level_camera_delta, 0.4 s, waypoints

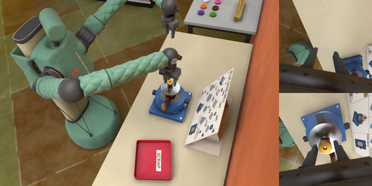R 47 1059 843, 0 100 0, 89 0 -46, 46. L 75 1018 1209, 0 100 0, 59 0 -80, 44. Base. Camera 1288, -10 80 59, 99 12 0

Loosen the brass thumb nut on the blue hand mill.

R499500501500489500476 L500500500 B500500500
